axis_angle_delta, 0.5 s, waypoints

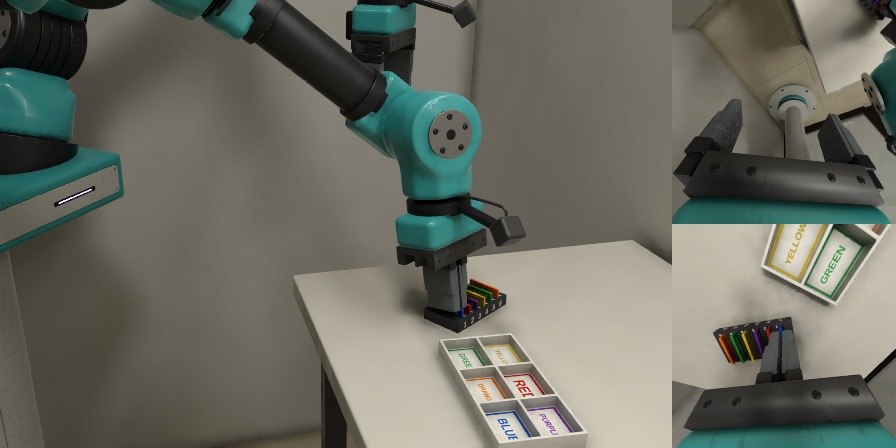R 779 40 31, 17 -6 -98, -34 -94 0, 2. L 626 216 224, 0 0 -100, 0 -100 0, 94. Camera 972 -673 417, -39 84 -38, 91 42 0

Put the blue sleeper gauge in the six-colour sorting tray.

right position: 0.3 -0.4 1.9; gripper: 0.0
